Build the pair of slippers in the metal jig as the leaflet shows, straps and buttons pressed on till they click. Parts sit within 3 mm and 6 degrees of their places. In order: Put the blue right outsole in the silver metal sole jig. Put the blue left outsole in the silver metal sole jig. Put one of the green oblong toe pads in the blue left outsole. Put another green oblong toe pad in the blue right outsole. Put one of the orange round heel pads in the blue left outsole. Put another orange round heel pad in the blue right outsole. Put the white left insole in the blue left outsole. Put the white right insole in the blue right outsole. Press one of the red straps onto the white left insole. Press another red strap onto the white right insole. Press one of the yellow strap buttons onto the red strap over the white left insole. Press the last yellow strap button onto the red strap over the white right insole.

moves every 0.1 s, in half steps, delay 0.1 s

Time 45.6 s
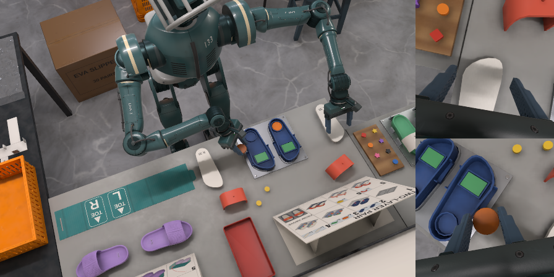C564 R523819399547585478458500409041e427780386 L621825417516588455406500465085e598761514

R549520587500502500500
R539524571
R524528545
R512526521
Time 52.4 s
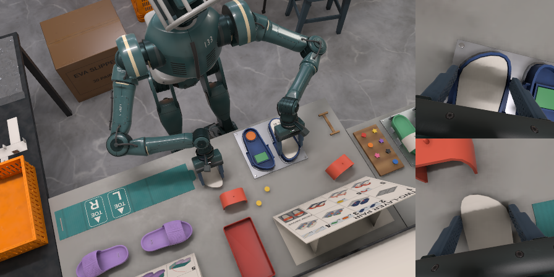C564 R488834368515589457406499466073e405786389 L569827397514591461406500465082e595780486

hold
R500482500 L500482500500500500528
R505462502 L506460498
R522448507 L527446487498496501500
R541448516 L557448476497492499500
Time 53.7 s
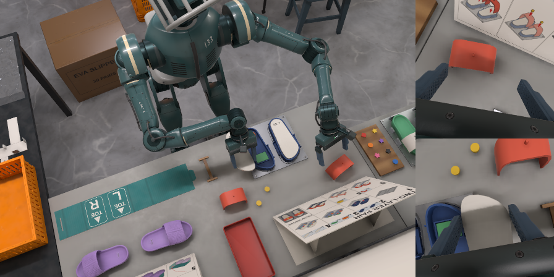C564 R526820381514589458406499466073e445781392 L612814379528586457417500445110e594776478

R584508530 L548522479497494497500
R568514525 L524524490
R541520516499500498500 L507518496
R520524508 L501508497
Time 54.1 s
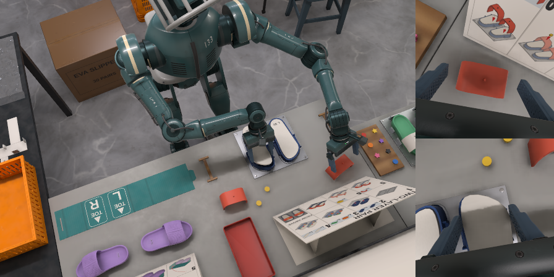C564 R540822387515589457406499466073e458779399 L618818376530585457418500443110e593777475

R504516501
R500506500
hold
hold
R499510498 L500518500
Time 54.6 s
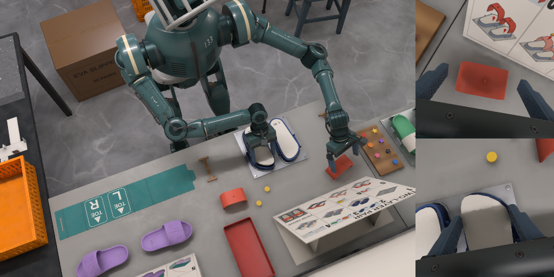C564 R540825387515589457406500466073e458780399 L618819376530585457418500443110e593777475

R499518498499500498500 L500534500
R499518498 L497544499499500498500
R499514498 L497540499
R498510501 L497536499
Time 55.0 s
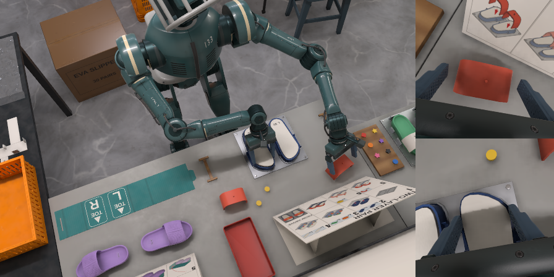C564 R540828386516589457406501466073e458782400 L618825376531585457418501443110e592780475

R498508501 L500534500
R500504500 L500528500
L500522500
L500514500
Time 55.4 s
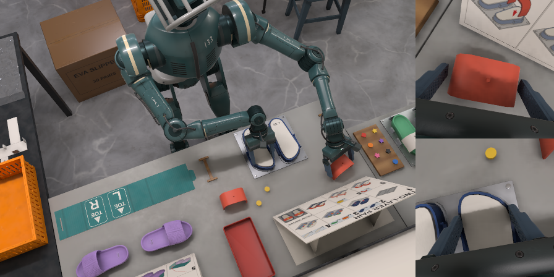C564 R540829386516589457406500466073e458782400 L618832376531584456418500443110e591782475

L500506500
hold
hold
R500504500502500499510 L500500500498500501478
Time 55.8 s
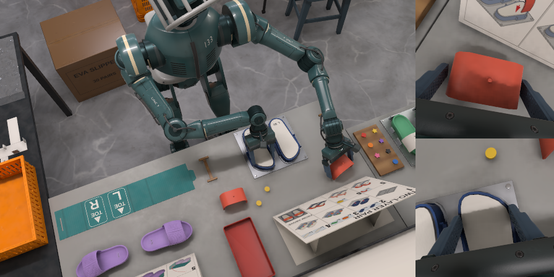C564 R540829386516589457406500466073e458782400 L618833376531584456418500443110e591782475

R500504500502500499509
hold
hold
hold
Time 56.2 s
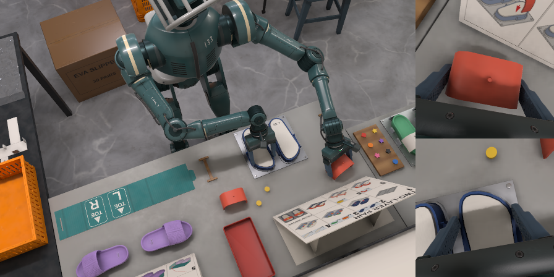C564 R540829387516589457406500466082e458782400 L618833376531584456418500443098e591782475

R499504498500500500500
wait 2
R499484498500500500528 L499482498
R496462495 L496462501
R481446477 L480446509500502500500
R464448455499502498500 L460444520500506500500
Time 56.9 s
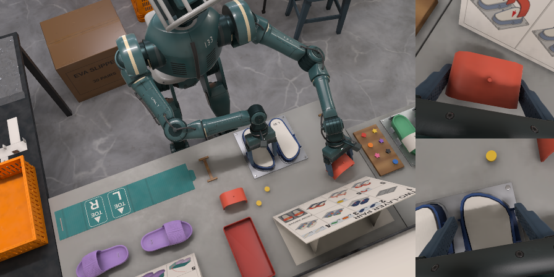C564 R540825386515589457406500466095e458781399 L618829376531584456418500443098e592781475

R446460430497504499500 L436454530500510500500
R438474418496504499500 L419468540502512499500e517482545
R432486413496504499500 L410482546502512499500
R432490411496502499500 L410486546501514502500
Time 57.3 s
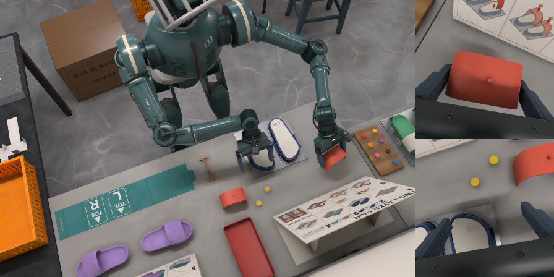C564 R529816371515588455405500468110e444777390 L603819383528584454414501449098e596777485

R431494409496502499500 L409490548501514502500
R434498411496504499500 L406490547501514502500
R440506423496504499500 L406496547502514499500
R451512436 L408500546502512499500
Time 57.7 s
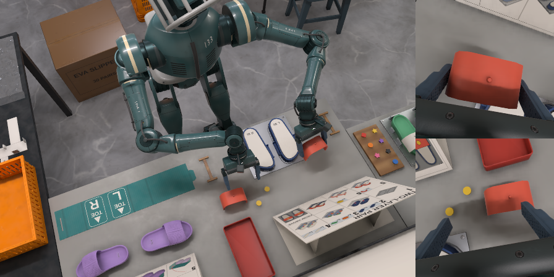C564 R515815353515586452404500470110e431776385 L584817393523584451410500457098e597775491

R470520462 L419506542501510502500
R485524482 L433512533501508502500
R496518493498502501500 L457522521
R499508498 L478524510500504500500
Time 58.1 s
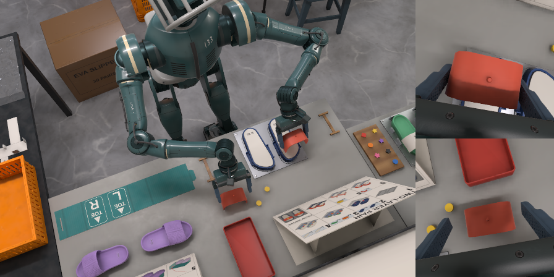C564 R509819346515586451404500471110e427777385 L570818401520584450407500463098e597776493

L493518504
hold
hold
hold
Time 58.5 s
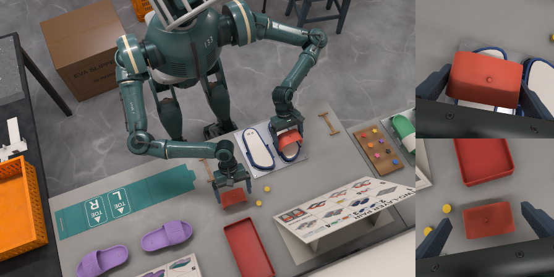C564 R509820345514586450404499472110e427777385 L567821402519584450406500465098e596778494

R500518500 L502508499503500501500
R501536502 L502518499503500503500
R499546503 L502524499
R501540502499500498500 L500522500
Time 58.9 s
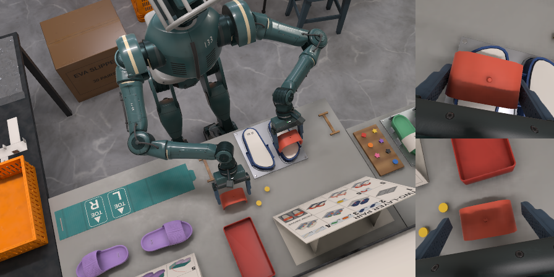C564 R509826346514586450404499472110e427780386 L567824402518585451406499465098e596778494

R498538501 L500522500
R498534501 L500522500
R500530500502502499500 L500522500
R502524499 L502524499502500499500
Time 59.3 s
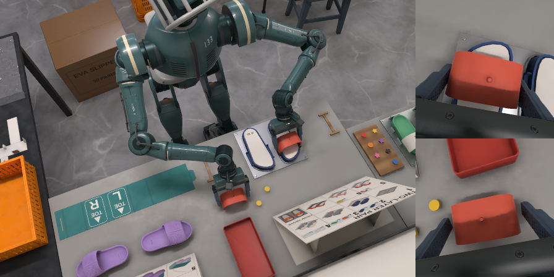C564 R508833346515586450404500472110e427783387 L567828402518585451406499465098e596780494

R502514499500500500500 L502526499
L502532499
L502534499
L502530499
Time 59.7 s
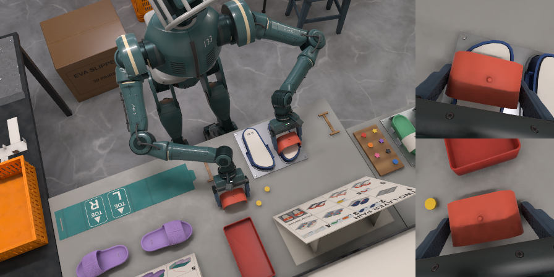C564 R508834346515585450404500472110e427784388 L567828402519584450406500465098e595780494

L502518499
R501502497 L502506499
L501502497
hold
hold
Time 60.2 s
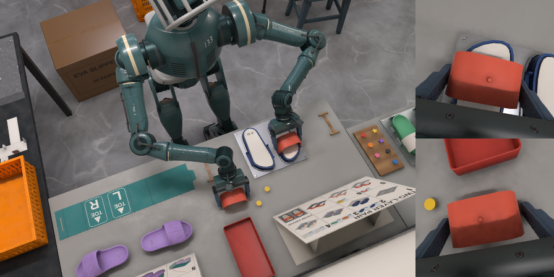C564 R508835346515585450404500472110e427784388 L567828402518585451406500465098e596780494

hold
L500500500500500500500
hold
hold
hold
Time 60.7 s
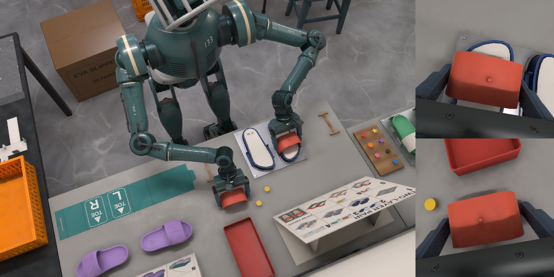C564 R508835346515585450404500472110e427784388 L567828402518585450406500465098e596780494

R500500500500500500478 L500500500500500500510
L500500500500500500507
hold
hold
hold
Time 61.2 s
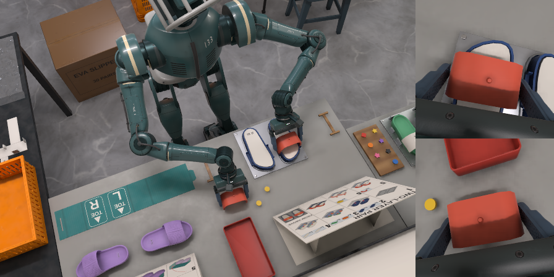C564 R509835346515586450404500472098e427784388 L567828402518585450406500465105e596780494

hold
R500482500 L502484499503500501500
R501464504 L501466497
R510448518 L501440497
R523444537 L501426496
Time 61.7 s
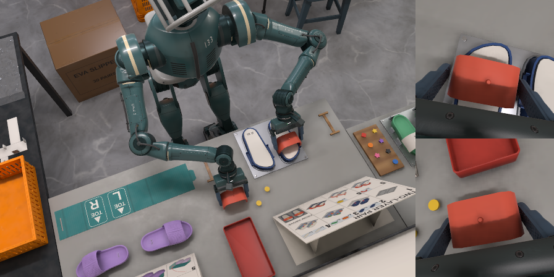C564 R509830346515585450404500472098e427781387 L567823402518586451406499465105e596778493

R539454559500498500500 L503428472500506500500
R549470574 L503444442498512501500
R551484582500496500500 L506462418497516499500
R554486585 L506476411497518499500
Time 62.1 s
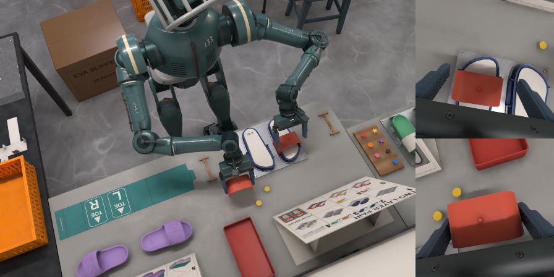C564 R517821359515585450404500471098e435780388 L568810394515585450405499470105e596777484

R554488583500498500500 L505490416499518498500
R554490583500498500500 L506502430500514500500
R554494583500496500500e559480518 L503514454498508501500
R552498584e562478521 L500520477497504499500
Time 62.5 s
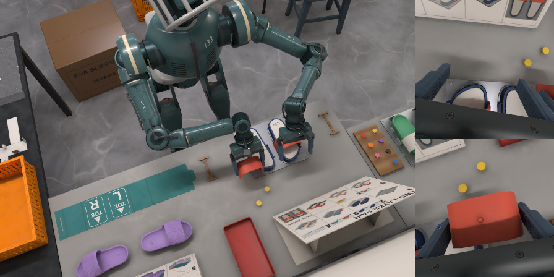C564 R528819377517585450405500469098e447779392 L569808378510585448402500481105e592778474

R546502573500498500500e556482523
R538512563503498501500e548484522 L501506497
R526518538e528488514
R512522517
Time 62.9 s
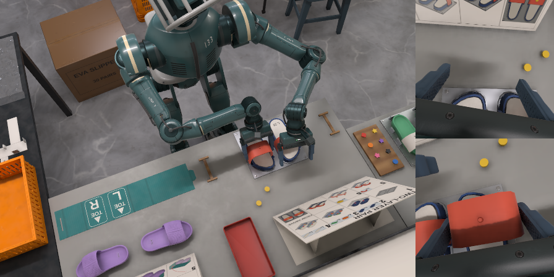C564 R537820390517585451405500468098e456776396 L569810376510584447402500482105e592779473

R504516505
hold
hold
hold
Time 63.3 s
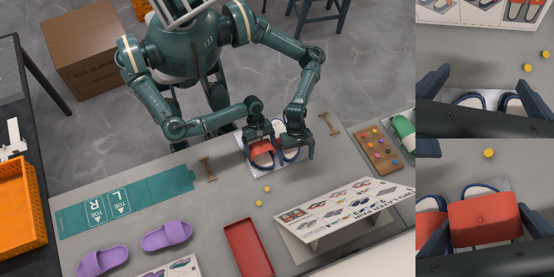C564 R538823392517586451405500467098e457776397 L569810376510584447402500482105e592779473

R501512496499500498500
R502522493499500496500
R500526494
R499522498
R500522500
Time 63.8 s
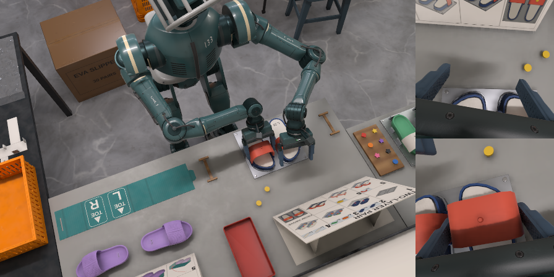C564 R538827391518585451405501467098e456778397 L569810376510584447402500482105e592779473

R500522500
R500522500
R499526498
R499532498
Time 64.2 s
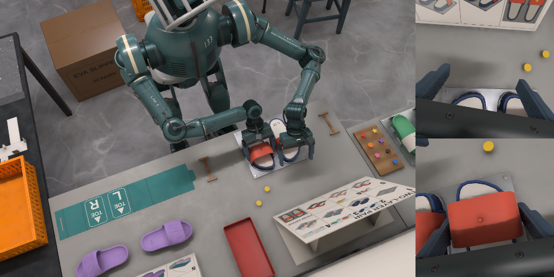C564 R538829391518585450406501467098e457779398 L569810376510584447402500482105e592779473

R499538498502502499500
hold
R499536498
R497524499
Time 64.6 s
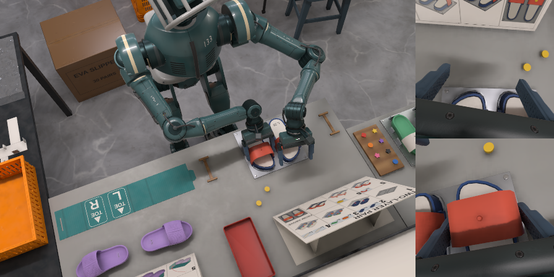C564 R539830391519583448405501468098e457780398 L569810376510584447402501482105e592779473

R497512499
R497508499
hold
hold
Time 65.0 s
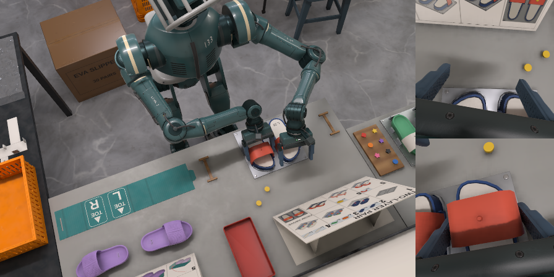C564 R539829391519584449405501468098e457779398 L569810376510584447402500482105e592779473

hold
R500500500500500500500
hold
hold
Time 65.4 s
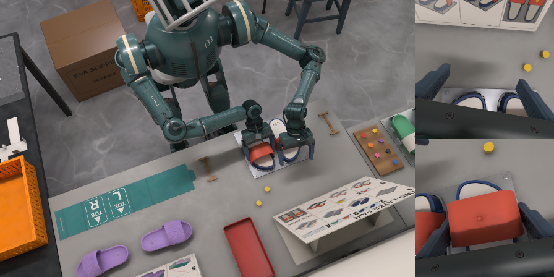C564 R539829391519584449405501467098e457779398 L569810376510584447402500482105e592779473

hold
R500500500500500500510
R500500500500500500507
hold
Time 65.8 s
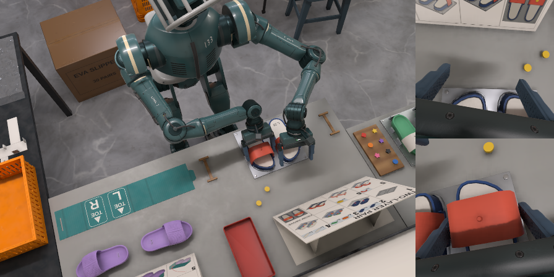C564 R538829391519584449405501468106e457779398 L569810376510584447402500482105e592779473

hold
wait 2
R499488498504500501500 L498502494500500500460
R497470499 L494502489501500502460
R497442499 L489504480500500500460
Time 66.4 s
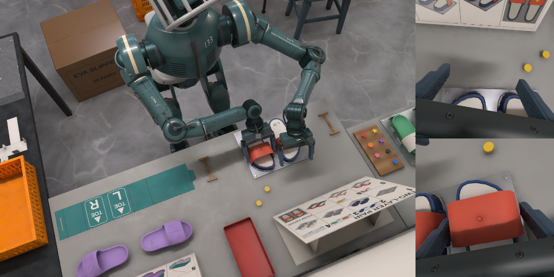C564 R538828391519585450405502468105e456778397 L569811375510584447402500482101e591780472

R496426499 L486506471500500500460
R476422491 L476512449500500500460
R452436483 L465514428500500500460
R429458471 L452516415500500500464
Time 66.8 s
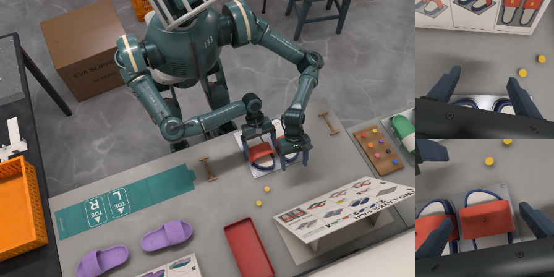C564 R535813390519585450405502467105e453772392 L565812367509585448402500482065e586781462

R414472466 L445520413
R408484466 L439522419
R407486464 L431522427
R407492464 L419522441
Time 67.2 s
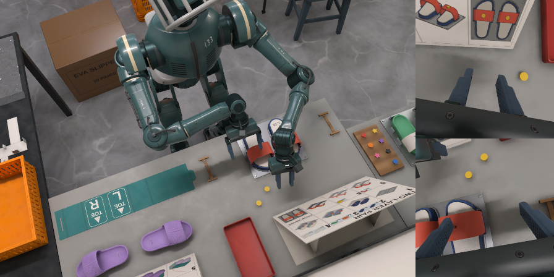C564 R518807383519585450406502467105e435770385 L553816350509585448402500482033e573782446

R410496465 L411526456
R420504470 L421532472
R435512476 L437538481
R459522484 L465538491
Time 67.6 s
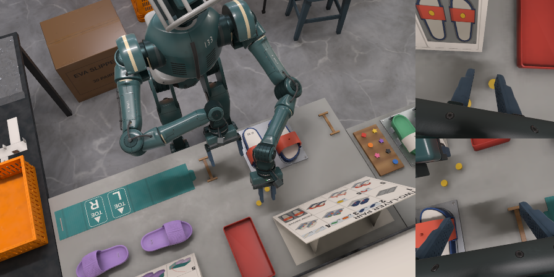C564 R500807377519585450405502467105e417771383 L537822342510585448402500482033e562784438

R480524492 L484532495
R495516498 L496518501
hold
L500500500
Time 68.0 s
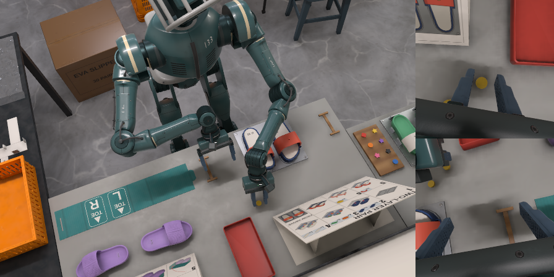C564 R496811375519585450405502467105e414772383 L533827341509584447402500482033e560786438

hold
L502502499
L501510502
L501522502
L501526502
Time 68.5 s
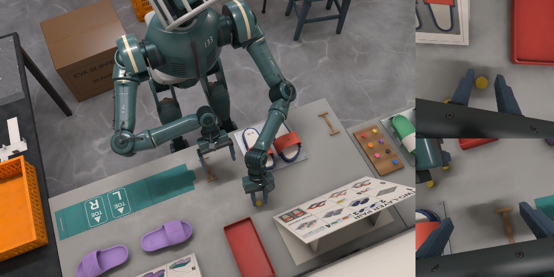C564 R496811375519585450405502468105e414772383 L533828341509584447402500482033e560786438

L501524502
L501520502
L500516500
L499508498
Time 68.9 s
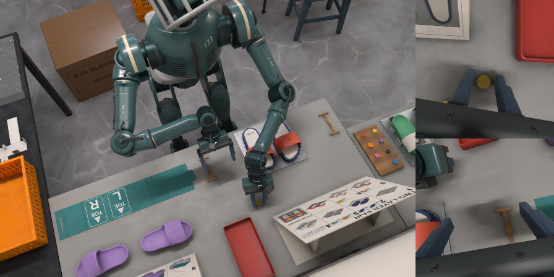C564 R496811375519585450405502468105e414772383 L534834341510584447402500482033e559788439

hold
L500500500
hold
L500500500500500500482
hold
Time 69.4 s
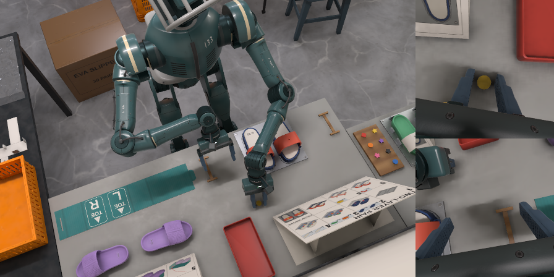C564 R496811375519585450405502468105e414772383 L534834341509584447402500482031e559789439

hold
hold
hold
hold
R505500496502500499460 L500480500
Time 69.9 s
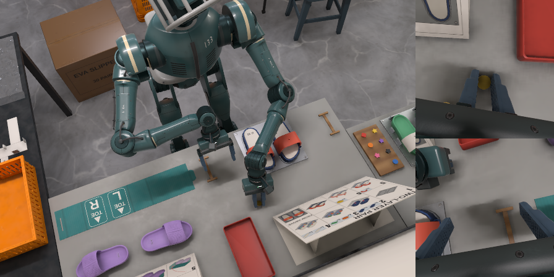C564 R496811375519585450405502468105e414772383 L534834341509584447402500482020e559789439

R511502494500498500460 L501460504
R514502491500496500460 L512442521500498500500
R517504488500494500460 L526442544500496500500
R527504480500492500460 L539446565500494500500
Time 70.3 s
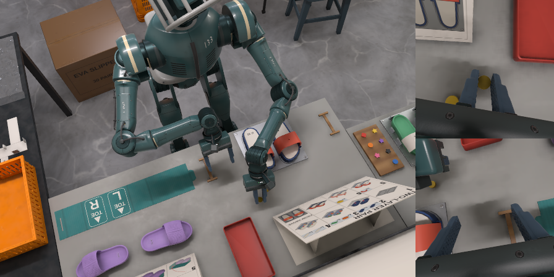C564 R499811373520585451406502465072e415772383 L536824345510584447402500481020e565786441

R536508475498488501461 L547456581500492500500
R546510467498482501500 L552464590502492499500
R554512460498478501500 L553470592502492499500
R567514454500474500500 L553472592502490499500
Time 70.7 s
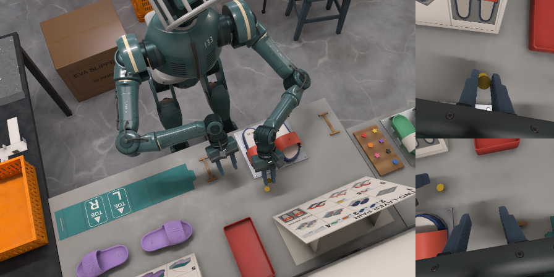C564 R508813367525585453411501455036e420772383 L546816363513584448403500476020e578785454

R576516451498470501500 L553472592502490499500
R585518452497464499500 L553472592502490499500
R590520459497462499500 L553474592500490500500
R596524471497462499500 L553476592501492502500
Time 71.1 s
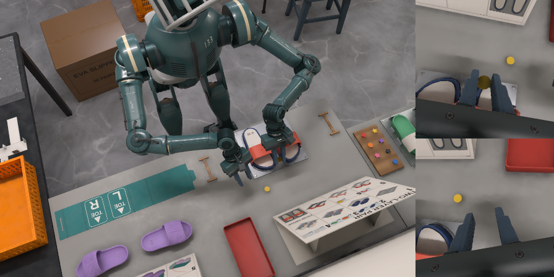C564 R522817358534585459422501437033e428772384 L555811380517584448405500470020e587783466

R598528483497464499500 L553480592503492501500
R585536496497470499500 L548488585502494499500
R566542503497476499500 L539498571502494499500
R540540505497484499500 L524510547
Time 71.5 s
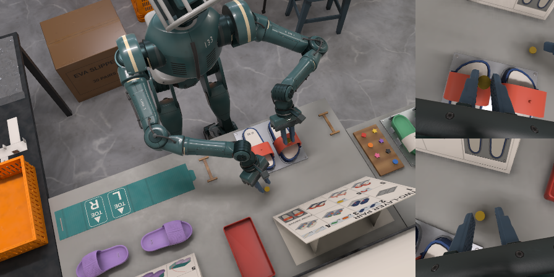C564 R542825355543584468440500420033e445774389 L566807399519584450407500464020e596777488

R518534502 L512520523500498500500
R504520501499498498500 L504518507
hold
hold
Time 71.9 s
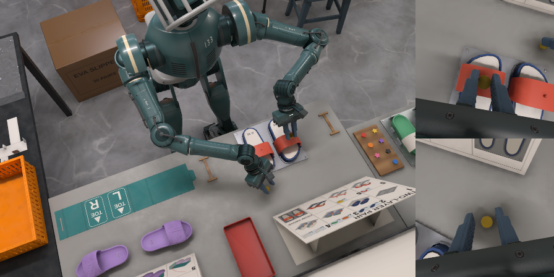C564 R544829356545584469443500418033e447776391 L568810402520584450407500464020e597776492

hold
R498512501 L499510498
R499524503 L497518499497500499500
R499530503 L497520499
R499524503 L500516500
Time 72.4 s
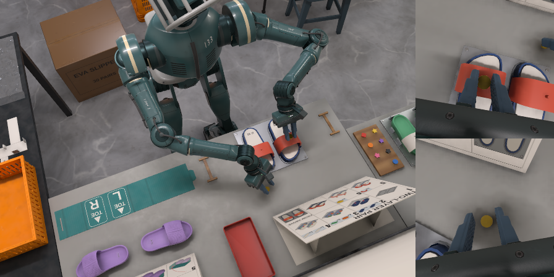C564 R544832356545584469443500418033e447777391 L567812402520584450407500464020e597777492

R499520503 L502514499
R498516501 L502514499
R500510500 L500514500
L500516500
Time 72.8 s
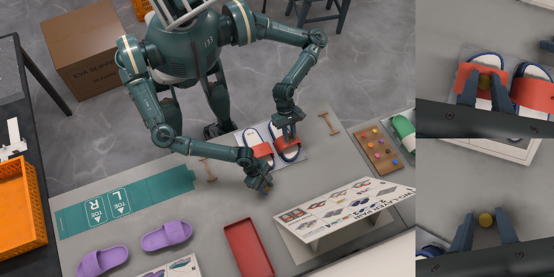C564 R544836356545584469443500418033e447779392 L567815402520583449407500464020e596778493

hold
hold
L500508500
L500502500
